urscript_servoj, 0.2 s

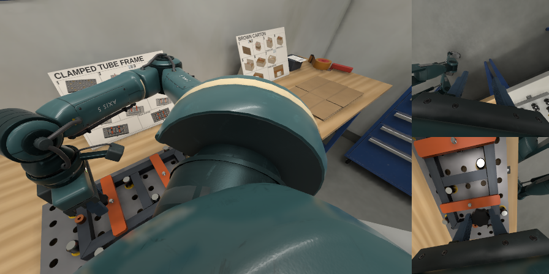R joints 80 51 -78 133 -92 97 -150, 322 -164 992, 1 0 -100, -79 61 0, 38. L joints 75 89 -73 121 -90 91 129, 342 394 993, 1 0 -100, 99 12 1, 54. Torso joints 419. Base. Head -75 45. Camera 51 -78 1349, 18 -68 -71, -97 -26 0
servoj([1.4012, 0.8818, -1.3633, 2.3269, -1.6035, 1.6990, -2.6245]) # right
rq_move(167) # right
servoj([1.3022, 1.5466, -1.2726, 2.1171, -1.5664, 1.5943, 2.2576]) # left
rq_move(130) # left
set_torso([0.419])
set_base([0.000, 0.000, 0.0000])
set_head([-1.3096, 0.7854])

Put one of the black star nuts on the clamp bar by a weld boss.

servoj([1.4023, 0.8783, -1.3634, 2.3270, -1.6024, 1.7012, -2.6209]) # right
rq_move(254) # right
servoj([1.3016, 1.5501, -1.2731, 2.1182, -1.5667, 1.5914, 2.2554]) # left
set_base([-0.006, -0.025, -0.1057])
